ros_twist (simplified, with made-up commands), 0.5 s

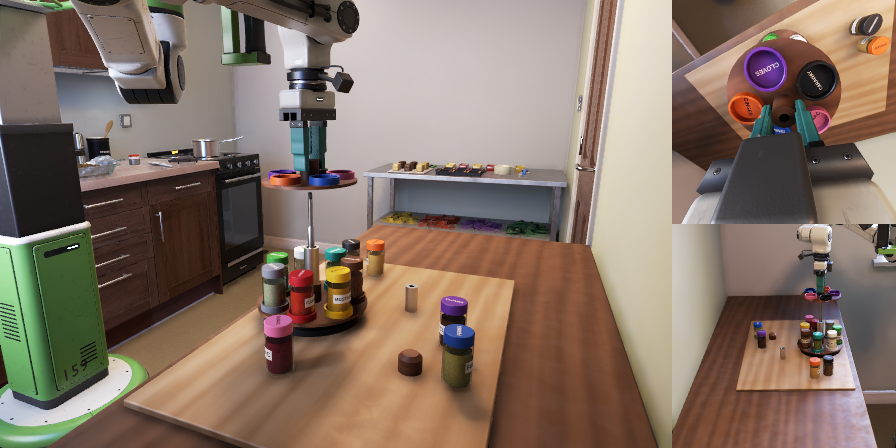R 654 26 300, 0 0 -100, 23 97 0, 33. Base. Camera 1017 -684 386, -39 89 -24, 92 40 -1

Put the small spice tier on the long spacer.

twist: {linear: {x: 0.000, y: 0.000, z: -0.028}, angular: {x: 0.00, y: 0.00, z: 0.00}}
gripper: {position: 0.023}
cmd_vel: {linear: {x: 0.000, y: 0.000}, angular: {z: 0.000}}
